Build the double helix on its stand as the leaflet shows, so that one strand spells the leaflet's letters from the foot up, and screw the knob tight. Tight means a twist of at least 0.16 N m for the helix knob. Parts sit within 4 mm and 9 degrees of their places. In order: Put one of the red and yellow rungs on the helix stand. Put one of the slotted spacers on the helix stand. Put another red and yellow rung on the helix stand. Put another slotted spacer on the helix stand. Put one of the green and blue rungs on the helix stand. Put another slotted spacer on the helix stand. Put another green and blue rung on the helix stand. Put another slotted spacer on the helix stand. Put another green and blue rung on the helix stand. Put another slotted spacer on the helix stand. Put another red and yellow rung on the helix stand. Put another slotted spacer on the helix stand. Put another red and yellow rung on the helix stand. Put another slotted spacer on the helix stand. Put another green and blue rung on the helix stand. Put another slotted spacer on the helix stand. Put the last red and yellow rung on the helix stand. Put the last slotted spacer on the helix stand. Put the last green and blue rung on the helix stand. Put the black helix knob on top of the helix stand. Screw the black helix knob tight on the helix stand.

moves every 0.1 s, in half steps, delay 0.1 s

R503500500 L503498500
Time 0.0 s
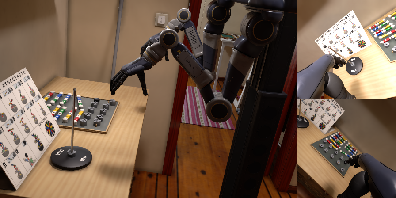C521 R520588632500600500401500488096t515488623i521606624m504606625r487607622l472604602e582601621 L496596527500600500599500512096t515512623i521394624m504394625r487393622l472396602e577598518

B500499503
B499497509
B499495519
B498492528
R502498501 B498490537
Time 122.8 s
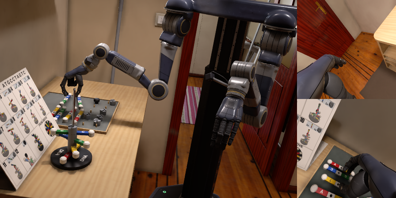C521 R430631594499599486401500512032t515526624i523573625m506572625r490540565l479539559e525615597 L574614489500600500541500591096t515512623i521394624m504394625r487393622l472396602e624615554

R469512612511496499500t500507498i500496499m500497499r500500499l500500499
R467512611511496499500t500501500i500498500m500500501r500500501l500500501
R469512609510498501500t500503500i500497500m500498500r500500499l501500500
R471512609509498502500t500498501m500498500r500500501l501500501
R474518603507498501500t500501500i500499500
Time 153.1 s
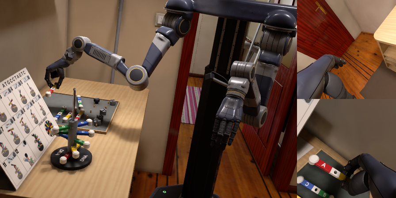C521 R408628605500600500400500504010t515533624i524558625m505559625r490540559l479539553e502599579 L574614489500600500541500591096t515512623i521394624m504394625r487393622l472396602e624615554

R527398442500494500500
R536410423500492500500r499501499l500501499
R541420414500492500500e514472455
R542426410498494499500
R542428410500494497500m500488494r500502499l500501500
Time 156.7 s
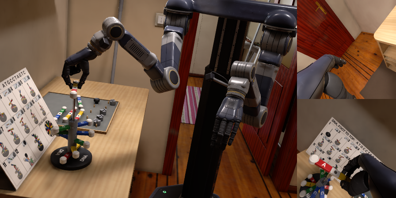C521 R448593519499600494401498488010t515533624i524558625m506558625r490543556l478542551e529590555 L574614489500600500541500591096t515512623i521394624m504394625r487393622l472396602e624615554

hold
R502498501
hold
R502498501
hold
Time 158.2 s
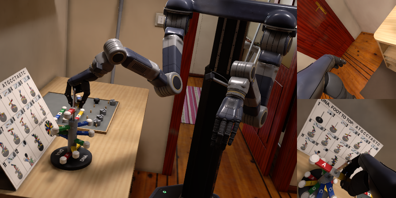C521 R451613519498600497401498515010t515533624i524558625m506558625r490543556l478542551e534596561 L574614489500600500541500591096t515512623i521394624m504394625r487393622l472396602e624615554

R506532499500512500500
R504524501500506500500
R503518503500502500500
R502514501
R502508501
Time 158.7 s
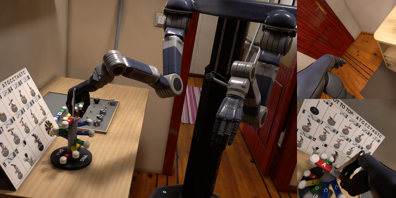C521 R452621519497600498403498524010t515533624i524558625m506558625r490543556l478542551e535598563 L574614489500600500541500591096t515512623i521394624m504394625r487393622l472396602e624615554

Rt500517494i498490496m500490495
Rt500506499i499497499m500497499
Rt500499500i500501500m500501500
Rt500498500i500502500m499502500
Rt500497500i500503500m500504500
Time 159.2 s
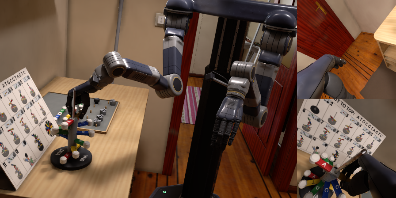C521 R452621519498600498403498523013t515531624i524559625m506560625r490543556l478542551e535599563 L574614489500600500541500591096t515512623i521394624m504394625r487393622l472396602e624615554

Rt500496500i500504500m500504500
Rt500494500i500508500m500507500r500499502l501498502
Rt500496500m500506500r500498506l501497503
Rr500499504l500499504
Rr500499503l500499503
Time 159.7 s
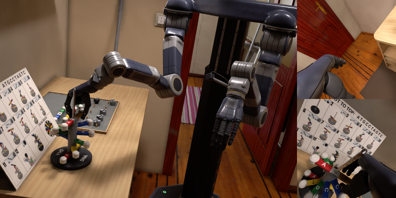C521 R452621519498600498403498523027t515525624i524568625m506567625r490541560l479539553e535599563 L574614489500600500541500591096t515512623i521394624m504394625r487393622l472396602e624615554

Rr500500502l500500502
Rl500500502
Rr500500502
Rr500500502l500500502
Rr500500502
R503496503r500500502l501500502
R504482508r500500502
R505468519e508496494
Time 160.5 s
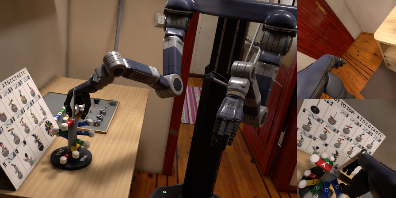C521 R452621519498600498403498523028t515525624i524568625m506568625r490541564l478539558e535599563 L574614489500600500541500591096t515512623i521394624m504394625r487393622l472396602e624615554

R510466545499502502500r500499501l500500501
R518474572499506502500
R520494598497516500500
R523514613494526501500
R525522617490536502500
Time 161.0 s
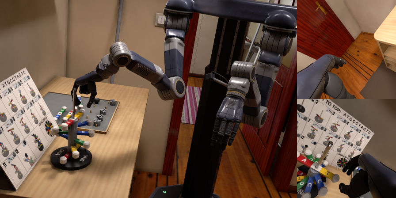C521 R454615531496600497404497527028t515525624i524568625m506568625r490540566l479539559e539603568 L574614489500600500541500591096t515512623i521394624m504394625r487393622l472396602e624616554

R526524618489544504500i500501500m500501500
R526524618492546504500
R526524618492546504500t500499500m500502500
R528524620492548506500i500501500
R528524620492548506500t500498500i500502500m500502500
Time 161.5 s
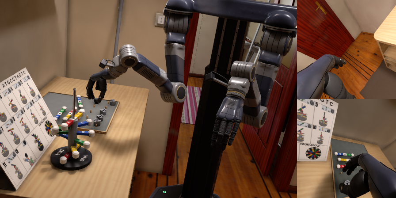C521 R462622567489599489423499564029t515525624i524569625m506569625r490540566l478539559e544614590 L574614489500600500541500591096t515512623i521394624m504394625r487393622l472396602e624616554

R526524618492546506500t500498500
R526524618494546508500t500497500i500502500m500502500
R526524618495548509500t500498500
R526524618495548509500t500498500i500502500m500502500
R529524618495546509500e512456620
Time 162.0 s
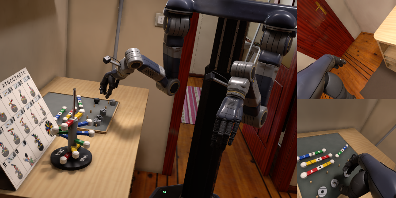C521 R469628599476596490459499591035t515522624i524572625m506572625r490540566l478539559e539616630 L574614489500600500541500591096t515512623i521394624m504394625r487393622l472396602e624616554

R530526617498546509500t500498500i500502500m500502500e534454596
R529524615498544509500e550456571
R527524614498540509500e559458554
R525528607501530506500e561456548
R523530595500516503500e559452542
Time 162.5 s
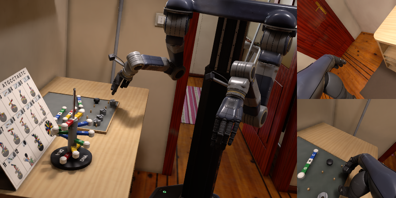C521 R475635632464593500500500600039t515520624i524574625m506574625r490540566l478539559e550603656 L574614489500600500541500591096t515512623i521394624m504394625r487393622l472396602e624615554

R518528572500508500500e547460528
R511524546e530474517
R506514521
R502504507
R502500501
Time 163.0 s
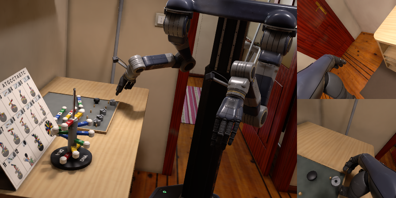C521 R479642649463593503508500600039t515520624i524574625m506574625r490540566l478539559e561594663 L574614489500600500541500591096t515512623i521394624m504394625r487393622l472396602e624615554

hold
R499500502
R490512502
R483528502
R480540502
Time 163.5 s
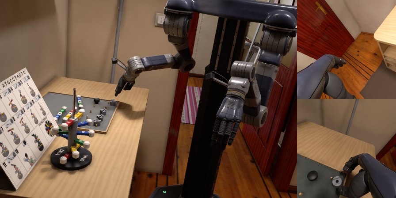C521 R478644649463593503508500600039t515520624i524574625m506574625r490540566l478539559e560595662 L574614489500600500541500591096t515512623i521394624m504394625r487393622l472396602e624615554

R482544500e485512493
R489540501e488506498
R496532502
R500526500
R503518500
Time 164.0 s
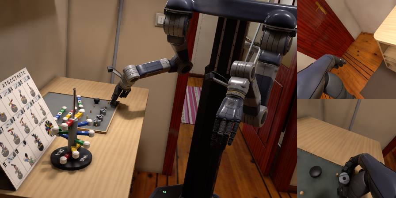C521 R474655649463593503508500600039t515520624i524574625m506574625r490540566l478539559e557598660 L574614489500600500541500591096t515512623i521394624m504394625r487393622l472396602e624615554

R502510501
hold
hold
Rt500504500i500496500m500496500
Rt500505500i500495500m500495500
hold
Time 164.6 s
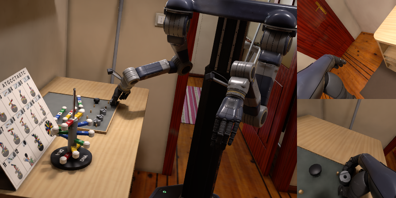C521 R474657649463593503508500600038t515520624i524573625m506574625r490540566l478539559e557599659 L574614489500600500541500591096t515512623i521394624m504394625r487393622l472396602e624615554

Rt500504500i500495500m500495500
Rt500504500i500495500m500495500
Ri500495500m500495500
Rt501500500i500499500m501500500
Rt501506499i499498499m500498499r500500499l500500499
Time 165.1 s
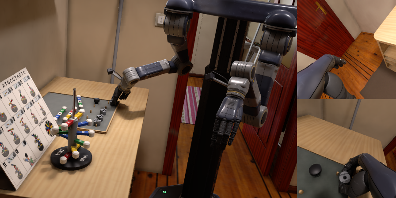C521 R474657649463593503508500600027t515525624i524567626m506567625r490540566l478539559e557599659 L574614489500600500541500591096t515512623i521394624m504394625r487393622l472396602e624615554

Rt501512497i499496499m500496498r500500497l500500497
Rt501515496i499494498m500494497l501500497
Rr500500497
R502496501i499492498m500493498r500500497l501501498
R503476500t500513497l501501498
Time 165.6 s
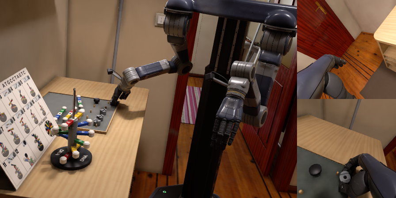C521 R474657649463593503508500600024t515527624i524566625m506567625r490540563l479539557e557599659 L574614489500600500541500591096t515512623i521394624m504394625r487393622l472396602e624615554

R501452496r500500497l500500498
R498432477500496500500r500500497l500500498e490502502
R493420452500492500500e474512497
R488424424502484501500i499494499r500501497l500501498e460524485
R486434405502474501500e450530476
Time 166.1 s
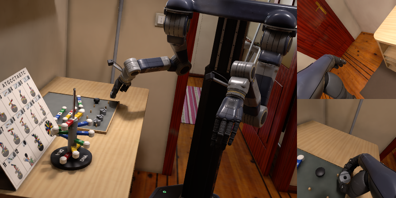C521 R473643643463593502505500600024t515527624i524565625m506566625r490540559l479540554e555599659 L574614489500600500541500591096t515512623i521394624m504394625r487393622l472396602e624615554

R484440398500466500500e446532471
R483442395500460500500r499501499l500501499e445534459
R483442395499458502500e450536445
R482442397499460502500e459542421
R483444402499462502500i499493498r500502499l500500499e484546388
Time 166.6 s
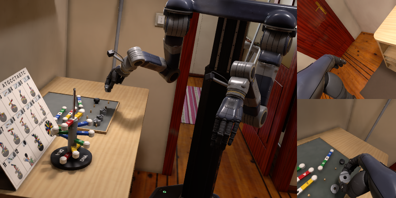C521 R469627618464593492476500597024t515527624i524566626m506566625r490541557l478541552e540609649 L574614489500600500541500591096t515512623i521394624m504394625r487393622l472396602e624615554

R484446406499464502500e511542358
R487450416499466502500
R490458424500470500500
R490460431502472501500
R486454423500468503500
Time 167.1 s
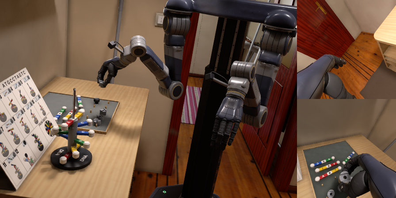C521 R465612589471593478442501582024t515527624i524565625m506566625r490543556l478542551e545617608 L574614489500600500541500591096t515512623i521394624m504394625r487393622l472396602e624615554

R482446407499464502500
R481440398499462502500
R481440395500460503500
R482440397499458502500
R484440398499458502500
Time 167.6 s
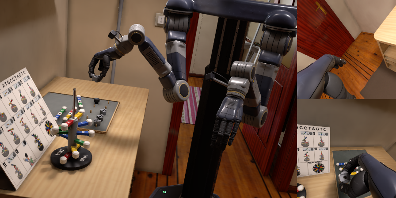C521 R460597563479593470418500557024t515527624i524565625m506566625r490543556l478542551e544607574 L574614489500600500541500591096t515512623i521394624m504394625r487393622l472396602e624615554

R482448394499462502500
R480460390499468502500e484450445
R482474391497478500500
R485490396497488500500
R490504416
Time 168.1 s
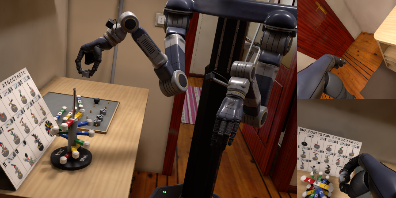C521 R455585535489593465404500529024t515527624i524565625m506566625r490543556l478542551e538592557 L574614489500600500541500591096t515512623i521394624m504394625r487393622l472396602e624615554

R492508441
R497506469
R499504492
hold
hold
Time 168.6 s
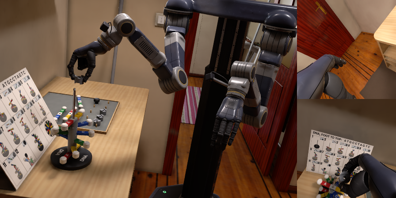C521 R452585517491593464403500526024t515527624i524565625m506566625r490543556l478542551e537589554 L574614489500600500541500591096t515512623i521394624m504394625r487393622l472396602e624615554

R498500490502500501500
R494500476504500501500
R492502475506500499500
R494502479506500499500
R497506487
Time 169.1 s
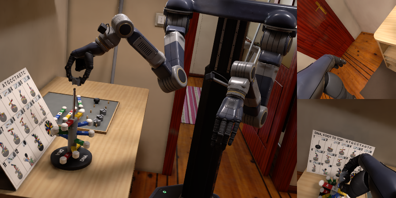C521 R451586514490594466403499526024t515527624i524565625m506566625r490543556l478542551e536587553 L574614489500600500541500591096t515512623i521394624m504394625r487393622l472396602e624615554

R498510496
R500514500
R500514503
R502514501
R502514501
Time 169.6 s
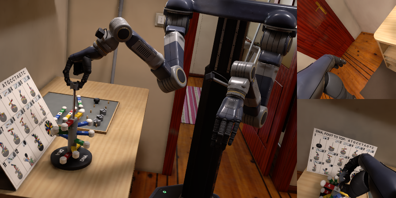C521 R450589511490594468403499526024t515527624i524565625m506566625r490543556l478542551e536588553 L574614489500600500541500591096t515512623i521394624m504394625r487393622l472396602e624615554

hold
hold
hold
R502484501
R502472504497500500500
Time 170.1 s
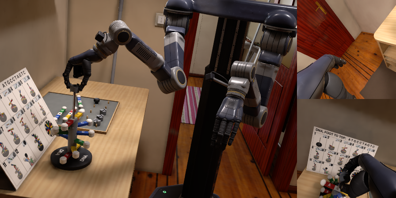C521 R450591511490594468403499526024t515527624i524565625m506566625r490543556l478542551e536589554 L574614489500600500541500591096t515512623i521394624m504394625r487393622l472396602e624615554

R506472515494500501500
R510478529494500501500
R511488530496500499500
R511496527
R507498516
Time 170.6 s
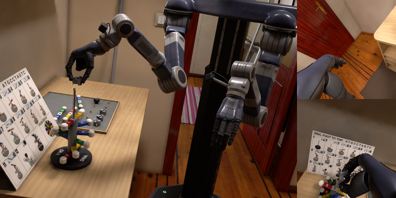C521 R451586515490593465403500526024t515527624i524565625m506566625r490543556l478542551e536589554 L574614489500600500541500591096t515512623i521394624m504394625r487393622l472396602e624615554

hold
hold
R496500489502500501500
R492500478506500502500
R492500475506500502500
